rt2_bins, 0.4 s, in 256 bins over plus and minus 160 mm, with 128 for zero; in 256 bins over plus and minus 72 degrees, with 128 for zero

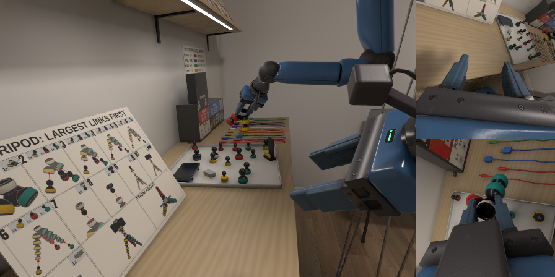R 406 -440 987, 32 -65 -69, -93 -11 -34, 33. L 450 303 1024, 43 -75 -50, -62 -65 43, 60. Base. Camera 589 592 1167, -3 -96 -26, -100 5 -8

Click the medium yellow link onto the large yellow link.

0 68 138 114 125 125 107 255 128 128 128 128 128 128 93 128 128 128
